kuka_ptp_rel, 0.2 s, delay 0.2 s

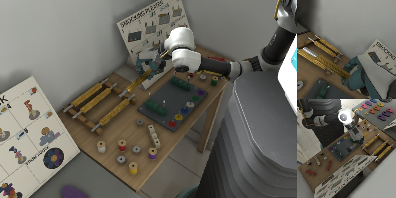R joints -10 15 122 -12 -80 45, 380 -347 141, 8 -2 -100, 78 -62 7, 18, tips 15 31 124, 23 63 126, 6 64 125, -10 42 56, -22 42 51. Torso joints 408. Base. Camera 412 418 789, -4 -70 -71, -100 3 3

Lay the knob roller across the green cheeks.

PTP_REL {A1 -11.11, A2 4.64, A3 -0.59, A4 -5.75, A5 8.81, A6 10.60}
GRIP(2.7)
